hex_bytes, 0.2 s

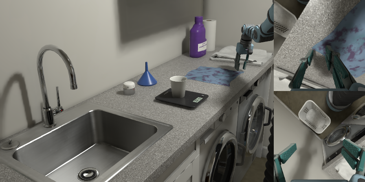R 1100 364 1747, 0 100 0, -99 0 -14, 120. L 600 541 1711, -5 98 17, -100 -4 -9, 36. Camera 580, -2 36 93, 100 5 0

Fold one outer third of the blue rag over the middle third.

8008008008008008000008217FA878800800800B3E
